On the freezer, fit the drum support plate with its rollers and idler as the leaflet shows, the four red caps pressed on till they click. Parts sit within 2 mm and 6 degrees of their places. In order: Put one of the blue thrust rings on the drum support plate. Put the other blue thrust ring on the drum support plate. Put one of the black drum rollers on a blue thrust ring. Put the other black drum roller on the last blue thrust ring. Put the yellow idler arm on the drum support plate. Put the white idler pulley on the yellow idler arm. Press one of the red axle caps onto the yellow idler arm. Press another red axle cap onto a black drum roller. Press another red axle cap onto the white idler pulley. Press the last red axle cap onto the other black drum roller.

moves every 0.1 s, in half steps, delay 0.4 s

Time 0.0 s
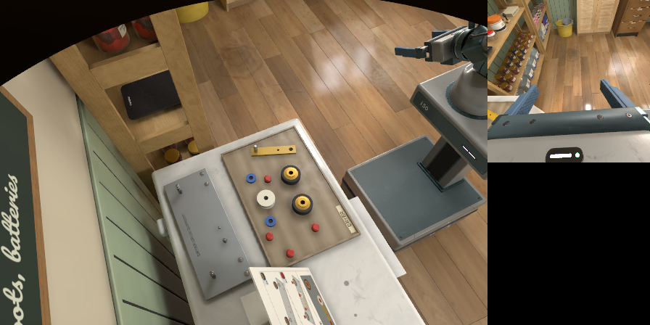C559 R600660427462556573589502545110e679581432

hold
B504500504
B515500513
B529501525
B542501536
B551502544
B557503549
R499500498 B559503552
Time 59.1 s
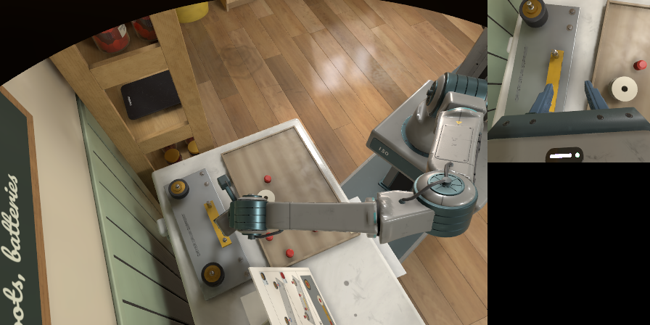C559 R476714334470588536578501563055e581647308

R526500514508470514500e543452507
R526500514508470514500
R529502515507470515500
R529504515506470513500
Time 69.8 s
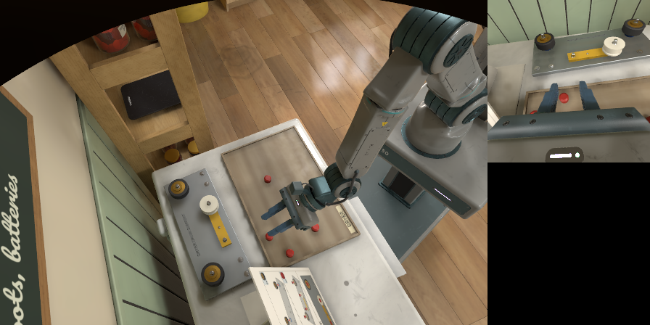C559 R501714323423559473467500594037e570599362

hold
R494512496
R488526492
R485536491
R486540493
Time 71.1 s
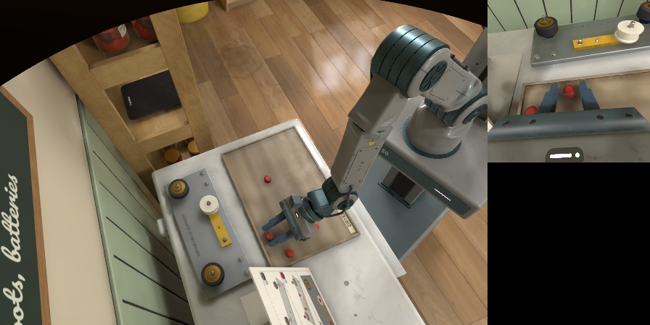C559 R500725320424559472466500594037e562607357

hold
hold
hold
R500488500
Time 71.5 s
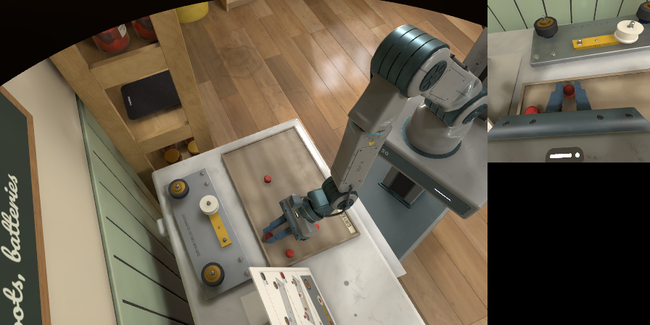C559 R500725320424559472466500594020e562607357

R497474499
R485460500
R470458501500502500500
R449468503500506500500
R434482504500508500500
R434494504500508500500
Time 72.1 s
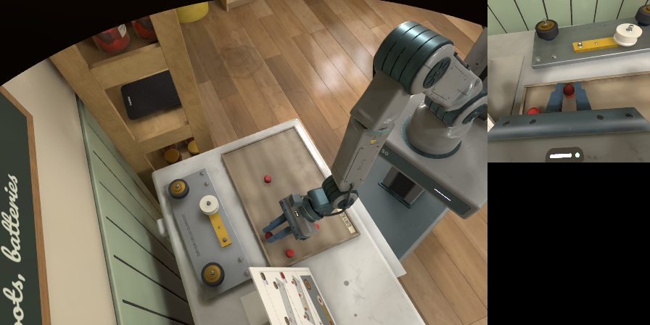C559 R499721320424559472466500594020e565604359

R446498502500506500500
R461500502500504500500
R474500501500504500500
R487502499
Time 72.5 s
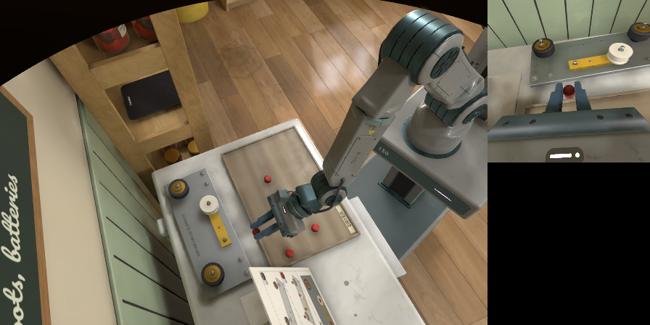C559 R487716320423559476470500595020e564604359

hold
hold
hold
hold
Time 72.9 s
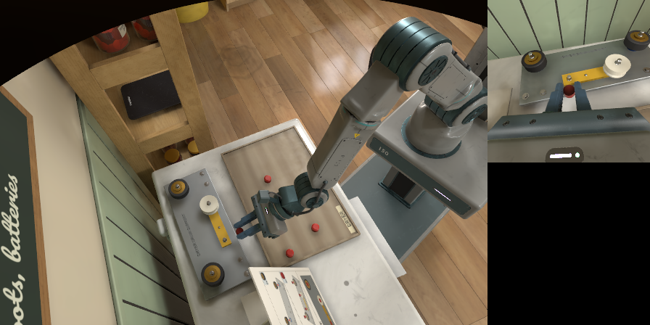C559 R480716321422559478473500596020e563606359

R488500497
R473500495
R463504491
R459506488
R467510491
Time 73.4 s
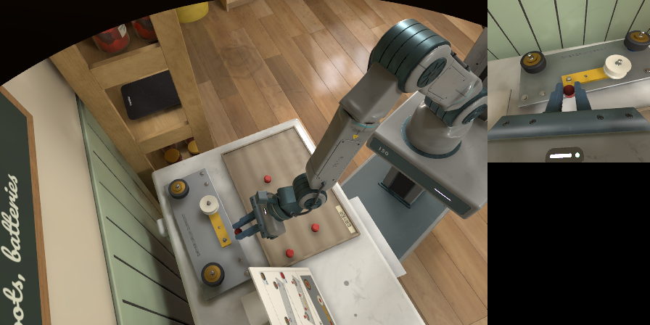C559 R479716320422559478473500596020e562606359

R480512496
R491512500
R497510499
R499510498
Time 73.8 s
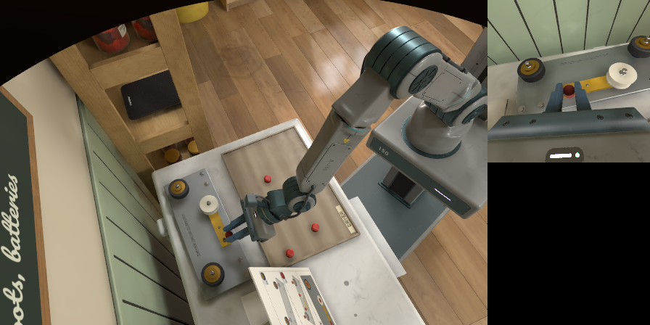C559 R471717318422559478473500596020e558610357

R500512500
R500512500
R500512500
R500514500
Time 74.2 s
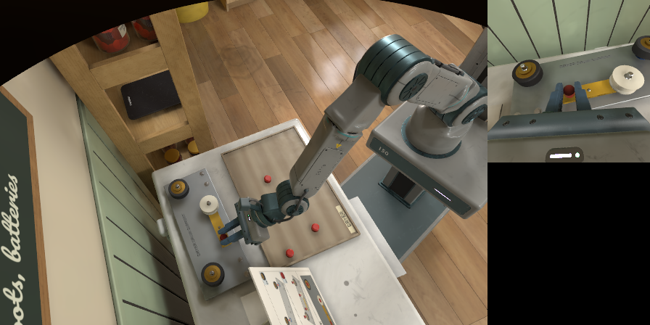C559 R469719318422559478473500596020e557612357

R500518500
hold
hold
R500512500
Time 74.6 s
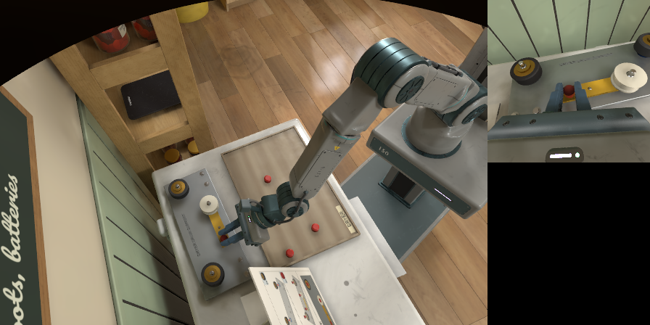C559 R469721318422558478473500596020e556613357

R500506500
R500500500
R500496500
R500494500
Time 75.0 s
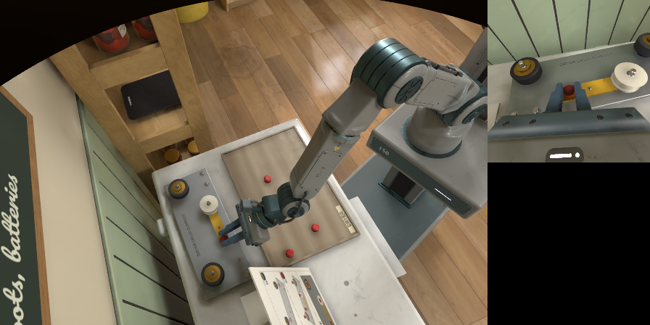C559 R469721318421558478473500596020e555614357

hold
hold
R500494500501500502515
hold
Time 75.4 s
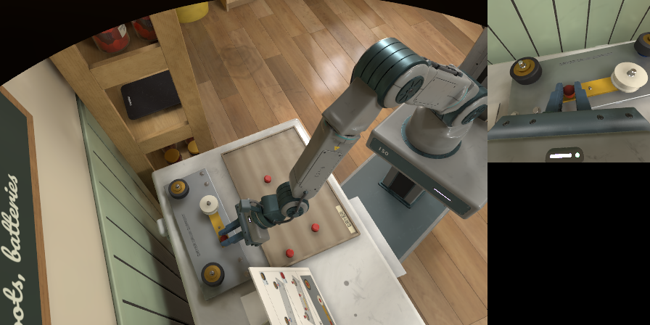C559 R469721318422559478473500596020e556613357

hold
hold
R503496501
R508484503
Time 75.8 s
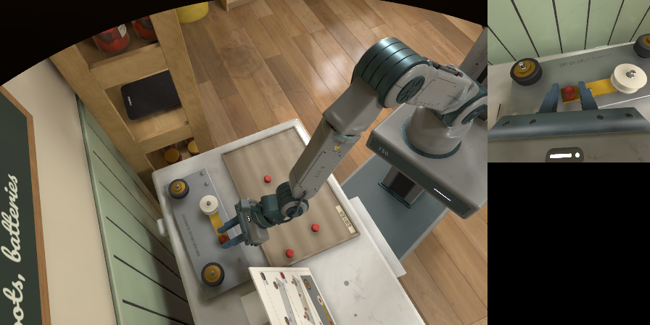C559 R469720317422558479473500596035e556613356

R517474514
R531472530499504498500
R542476549499510498500
R551486565499516498500e537464509
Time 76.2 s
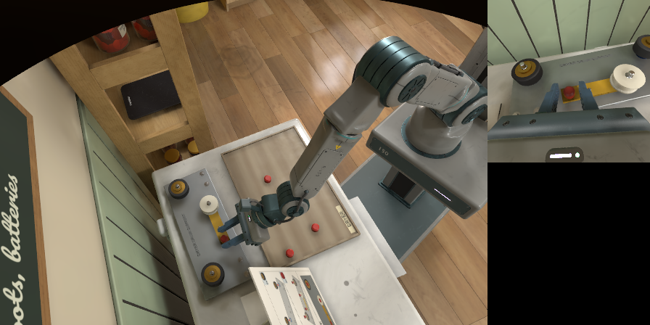C559 R470719318422559479473500596035e557612356

R554494575502520499503e536470506
R557500577501522497500
R557502582499526498500
R555504583499526498500
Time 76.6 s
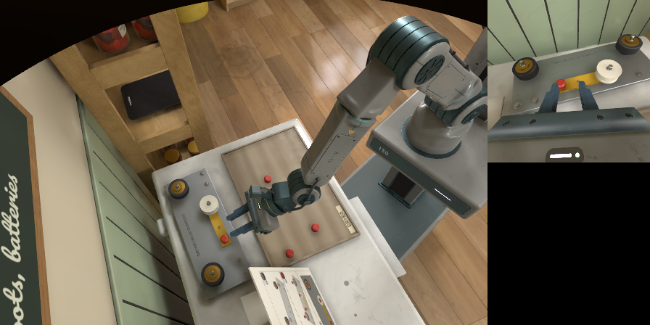C559 R479714328421559484480501598035e564604360

R554504576501524497500
R551504574501522497500
R545504565501516497500
R536504554501512497500
